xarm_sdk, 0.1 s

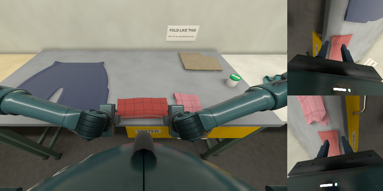R 370 -119 892, 60 -1 -80, -80 0 -60, 41. L 368 130 897, 58 -2 -81, 81 1 58, 40. Base. Head 0 48. Camera 108 0 1331, 67 0 -74, 0 -100 0
right.set_servo_cartesian([369.8, -118.9, 892.1, -143.0, -0.3, -90.1])
right.set_gripper_position(313)
left.set_servo_cartesian([367.6, 130.2, 897.1, 144.2, 1.1, 89.9])
left.set_gripper_position(312)
base.move(0.0, 0.0, 0.0)
head.move(0.0, 48.1)

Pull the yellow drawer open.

right.set_servo_cartesian([368.6, -133.1, 912.0, -151.3, -0.4, -89.1])
right.set_gripper_position(390)
left.set_servo_cartesian([365.4, 149.5, 916.3, 152.2, 1.2, 90.1])
left.set_gripper_position(389)
base.move(0.0, -0.2, 0.0)
